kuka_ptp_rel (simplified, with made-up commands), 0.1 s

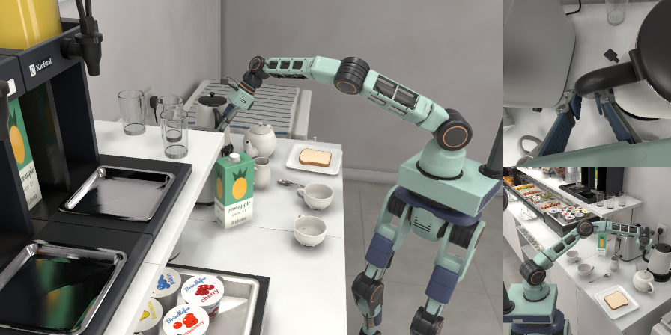R joints 50 62 -47 54 -104 -63 -67, 407 -687 154, 52 -26 -81, -51 -86 -6, 20. Torso joints 428. Camera 1410 434 873, -63 -59 -50, -70 72 3

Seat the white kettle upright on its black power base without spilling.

PTP_REL {A1 0.04, A2 0.02, A3 0.01, A4 -0.05, A5 -0.01, A6 -0.01, A7 0.02}
GRIP(0.0)
